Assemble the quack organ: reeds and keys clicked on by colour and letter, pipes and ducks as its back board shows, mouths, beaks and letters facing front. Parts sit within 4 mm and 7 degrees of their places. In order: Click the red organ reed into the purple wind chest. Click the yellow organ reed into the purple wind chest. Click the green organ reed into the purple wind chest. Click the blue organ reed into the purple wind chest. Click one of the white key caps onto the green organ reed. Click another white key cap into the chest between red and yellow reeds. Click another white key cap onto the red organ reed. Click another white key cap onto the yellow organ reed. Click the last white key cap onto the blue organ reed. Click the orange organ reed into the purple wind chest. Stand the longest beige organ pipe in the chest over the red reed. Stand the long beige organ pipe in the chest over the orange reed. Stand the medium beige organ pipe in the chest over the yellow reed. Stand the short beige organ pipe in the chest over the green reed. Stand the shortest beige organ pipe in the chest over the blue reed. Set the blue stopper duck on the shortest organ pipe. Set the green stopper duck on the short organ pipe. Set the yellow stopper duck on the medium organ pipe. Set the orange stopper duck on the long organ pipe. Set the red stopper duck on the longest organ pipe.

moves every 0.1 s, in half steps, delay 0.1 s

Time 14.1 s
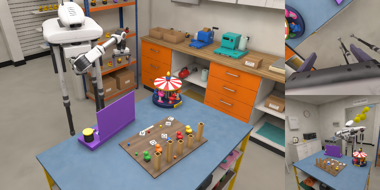C530 R460671650499600500408499461110e405636582

hold
R500494500
R500480500e500482500
R500466500e500466500
R500460500e499458498
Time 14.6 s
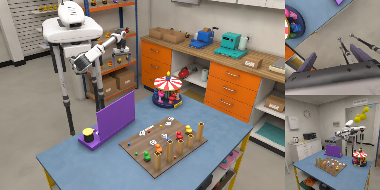C530 R460668650499600500408499461110e405635582

R500470500e499466498
R500484500
hold
hold
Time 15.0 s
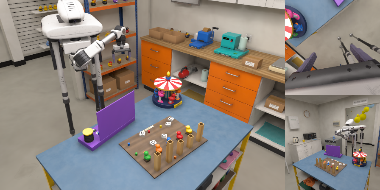C530 R460663650499600500408499461110e405628582

hold
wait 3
R500498500
R503492503501498498500
R508482512505492494500
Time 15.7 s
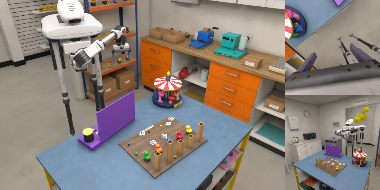C530 R460663650499600500408499460110e405628582

R514468521508486491500
R519454530510480491500e529506506
R520440538513474488500e538510510
R522424546518470482500e543512512
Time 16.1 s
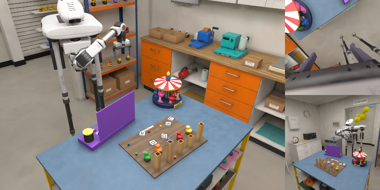C530 R463655655505600506413507451110e408629583

R519410551521464479500e547512517
R514396554524458476500e552514520
R510384553528452475500e560516526
R503372551534448473500e566518533
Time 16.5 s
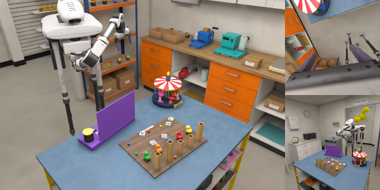C530 R467636665516596525432529432110e418631586

R496366543538446472500e570522538
R489364533541442469500e571524544
R485362519545438468500e574526551
R484366503549436469500e574526560
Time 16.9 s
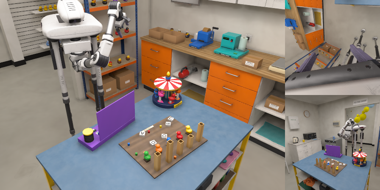C530 R466608673518581556471559425110e432635594

R488374487554436472500e574528568
R491384476559434472500e572528575
R487392470560434472500e566522581
R476394469565434473500e560514591
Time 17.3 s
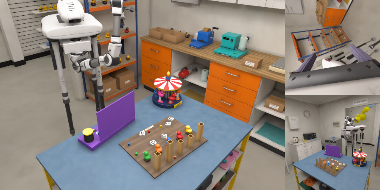C530 R463582670498550587516586451110e447640607

R465392467570436477500e554502599
R463396459572436481500e543500602
R470410446573436485500e536494600
R483424436572436489500e527496605
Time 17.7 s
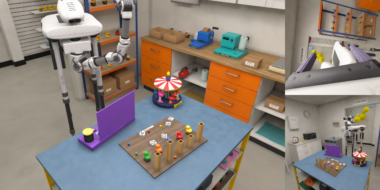C530 R457561663462508592541591509110e458641626

R500438431572436496500e521492606
R517454430569436500500e513492607
R535470433568438505500e508494604
R553486440565440510500e503494601
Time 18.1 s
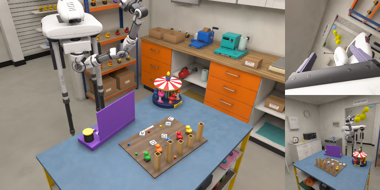C530 R458549649426470561526570566110e463640647

R569498450560440513500e495494595
R582510465557442517500e492494592
R589520482551444518500e488496587
R593528498547448519500e485496582
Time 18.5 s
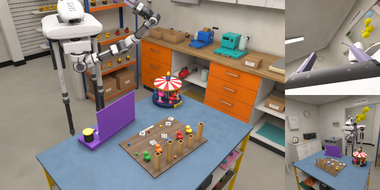C530 R473550640416446509487536592110e462639666

R591532511541452519500e482496572
R586534523535456519500e481496564
R578534531530460518500e480498558
R568532534526466517500e482498551
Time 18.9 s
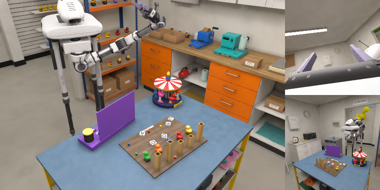C530 R491557643428439466454506588110e459638681

R558528535521470515500e483498542
R545526533518476511500e485498534
R535520527514482511500e487500527
R523512520509488508500
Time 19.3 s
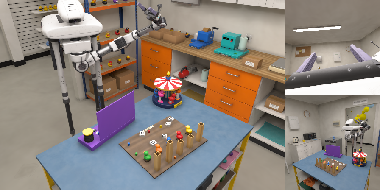C530 R502562650443439444437488577110e456638691

R512506511
hold
R502502499500498500500
hold
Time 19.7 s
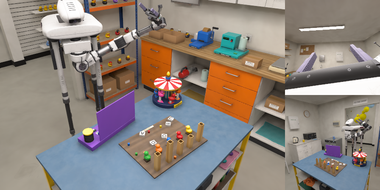C530 R505564652447439441435484574110e455638693

R500500500
hold
R501498498
R503494497496500501500
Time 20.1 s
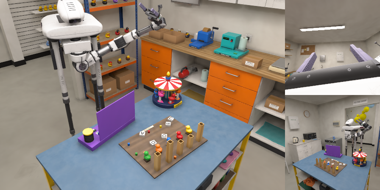C530 R505564652448439440434484574110e454638693

R507488494495498504500
R510480491491496505500
R513474488488494508500
R514470485486492508500
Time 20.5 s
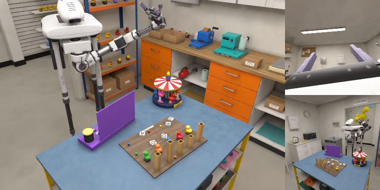C530 R506561650450435442433486573110e455638692

R518466484484492511500
R524460482483490513500
R527456479482488516500
R529454479480488518500
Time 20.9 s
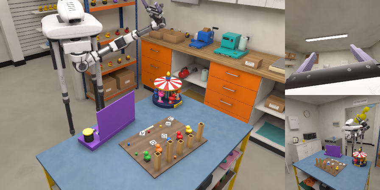C530 R511553647460425447430488570110e455638692

R531452478481486520500e507512494
R535452477482486524500
R539452476483484526500
R538454474483484528500
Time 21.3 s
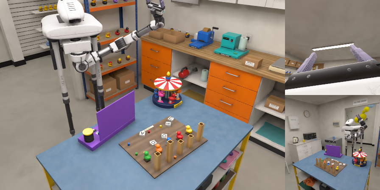C530 R517543642477414455425486565110e457640690

R538458472486484531500e507514496
R538464468491484534500e509516495
R538468466494484535500e508514493
R533474465498484534500e508512491
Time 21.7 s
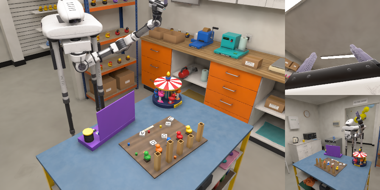C530 R525535636502408461422474558110e458642688

R528482460502484535500e508512491
R525490457508486535500e506514492
R518498455513488536500
R509504453518490534500
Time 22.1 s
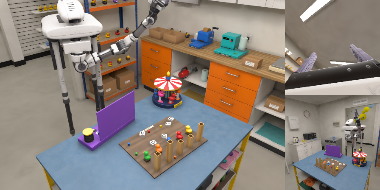C530 R531531627528413460426454548110e459644686

R498512451524492532500
R490520451527494529500e507512489
R480528452531494526500e509520487
R469538451536496525500e509516487
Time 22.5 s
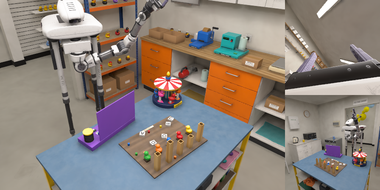C530 R530534618548429448436431535110e461646685

R458542458540498522500e506510492
R449548461542502517500e505512490
R442558459545504512500e508512485
R436570452551506510500e508512483
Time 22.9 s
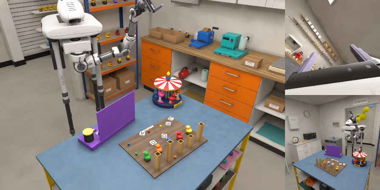C530 R520543609556453432446417512110e462649682

R426580440556510506500e509508474
R415600417561516503500e511506466
R402628381570522502500e510504457
R378664334581530499500e512496434
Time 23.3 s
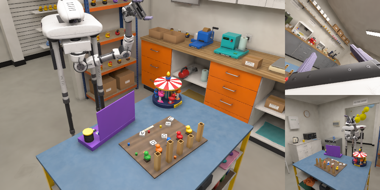C530 R504561595551487415448417482110e464652677

R352700302591540496500e511490411
R341714307590544494500e507486404
R348706345584540494500e501484410
R362688386573536493500e497486418
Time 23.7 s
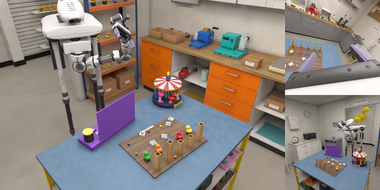C530 R474602556527540413436440452110e466651661

R374670418566534491500e494490423
R386656446560530491500e492490429
R399640467555528490500e490492436
R412622484550526492500e488492445
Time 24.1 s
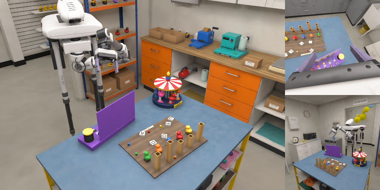C530 R448637541514575435420470448110e465649645

R424606495543522491500e488492451
R437590504539518493500e489496457
R448574509533516492500e489494464
R459560510527514494500e492496471
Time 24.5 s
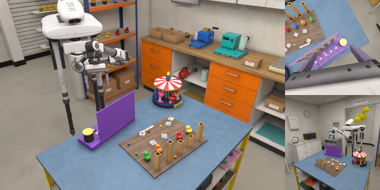C530 R433658540511591459411490455110e463648635

R469546509521512494500e494498479
R479530508515508495500e495500485
R487518506e498502492
R495508504504502501500e499500496
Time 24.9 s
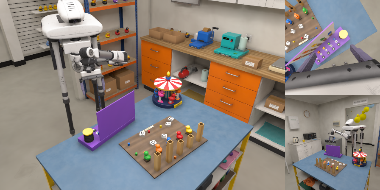C530 R427666542512595471408500461110e461647630

hold
R500498500500500500500
hold
hold
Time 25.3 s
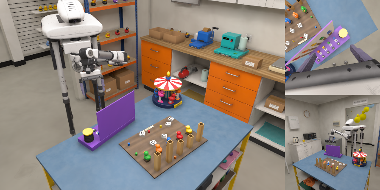C530 R427667542512595472408500461110e461647630

B503502506
B510507520
R504502499 B519513537
B526518551
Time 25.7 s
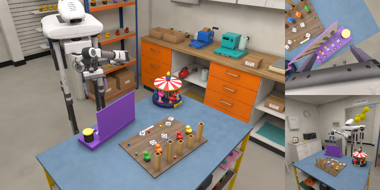C530 R434666543514595472409500458110e464647631

B531522562
R500500500 B534525568
B534526569
B532524565
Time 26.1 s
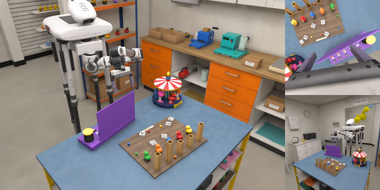C530 R478667552518595475418500442110e489647643

B528520557
B522515545
B515510530
hold
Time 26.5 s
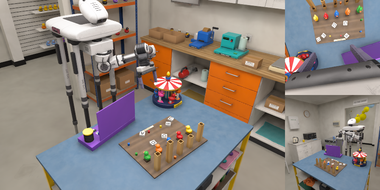C530 R513667566521595478428500430110e512647659

hold
hold
hold
hold
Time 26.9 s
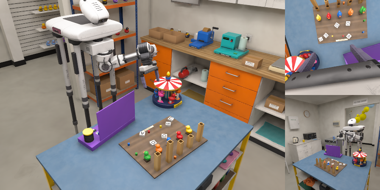C530 R514667568522595478429500430110e514647662

hold
hold
hold
hold
R500506494500500500460e498492499
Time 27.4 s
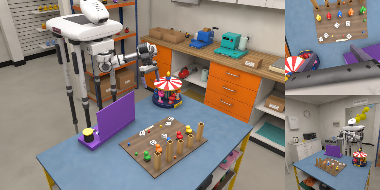C530 R515667568522595478429500430110e514647662

R499518484500498500460e497488497
R499548461500494500460e498488480
R499578440500486500500e502502458
R497600432501474502460
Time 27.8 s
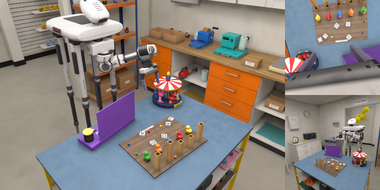C530 R515671564522595479430500428108e514645660

R493608435501462502460
R489612441501456502460e503534426
R487616448501454502464e500538429
R487620456501454502500e498544436
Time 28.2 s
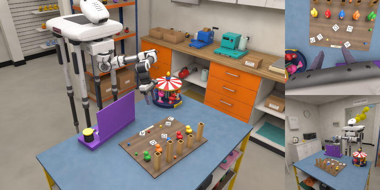C530 R513693550525596486449500414050e515651646

R489624464501454504500e497554440
R489624470499460502500e497562449
R489622478499470502500e496568459
R493604490500482500500e498568478
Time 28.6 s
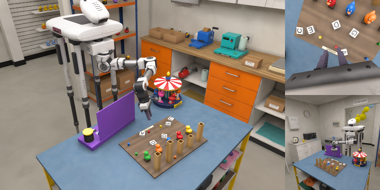C530 R511719542526597495479500402028e514661633

R496576495500492500500e499552490
R499542498
R500520500
hold
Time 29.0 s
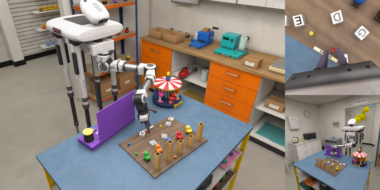C530 R510736541526597497488500401028e514672630

hold
hold
R500514500
R499528498499500502500
R501530498
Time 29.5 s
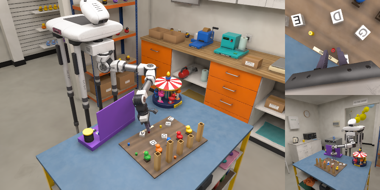C530 R510737541526597497488500401028e514673630

R501520498500500500471
R500512500500500500500
R498506501
hold
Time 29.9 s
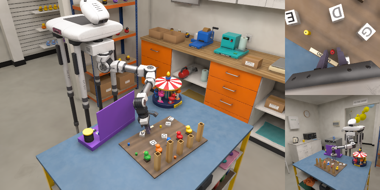C530 R510742540525597497488500401022e514676630

hold
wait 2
R500490500
R500474500
R500436500500502500500e502464501
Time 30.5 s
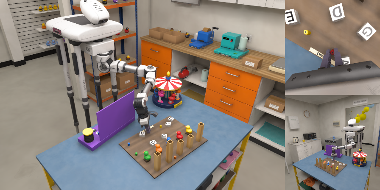C530 R510741540524597496488499401013e514676630

R498400501500506500500e502444506
R494374502500512500500e500434508
R485368506500520500500e499436511
R474370512500524500500e498438513
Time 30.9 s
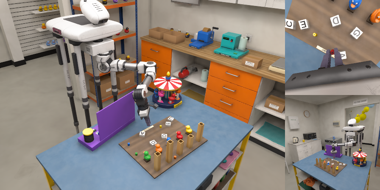C530 R509723541525597495483499401013e514666631

R464374519500528500500e496436522
R454380528500528500500e495440524
R446386535502528501500e495448524
R434394546502528501500e495454526
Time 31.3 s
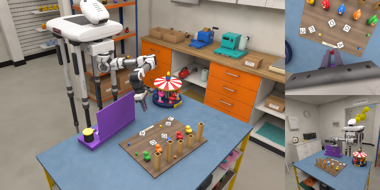C530 R502697544524597490465499406013e513653636

R427406555501528502500e495458533
R418428568500528500500e497468538
R412452578500526500500e497470545
R414492584502522501500e496466557
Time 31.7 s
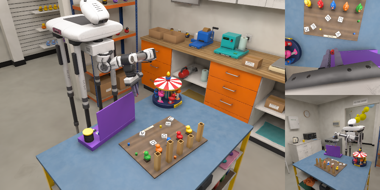C530 R488677556521597485447499416013e512645642

R422532581502514501500e500484556
R439576570501506502500e507516546
R460608554501502502500e515544531
R477628534e518554518
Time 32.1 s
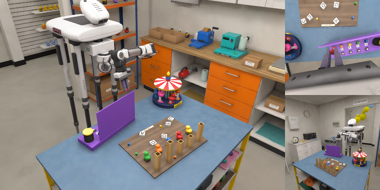C530 R472682572520596483437500422013e513642653

R489634520e517560509
R498634509e516564504
R502630501e511560495
R504608499e509552495
